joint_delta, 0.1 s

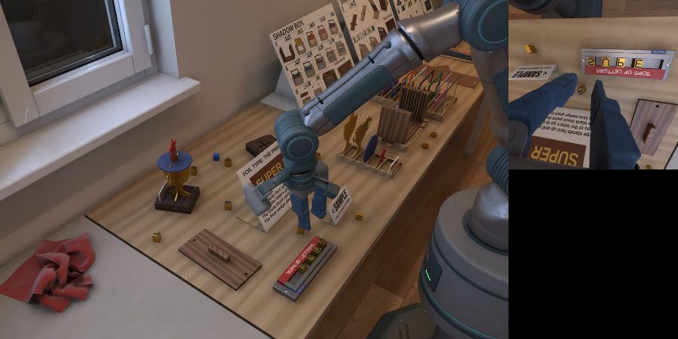R joints -16 25 107 -5 57 60, 492 114 87, -13 -11 -99, 65 74 -17, 27. Torso joints 34. Base. Camera 472 855 785, 15 -79 -60, -98 -18 -1

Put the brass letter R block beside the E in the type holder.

R532485522552467272500 B500500500
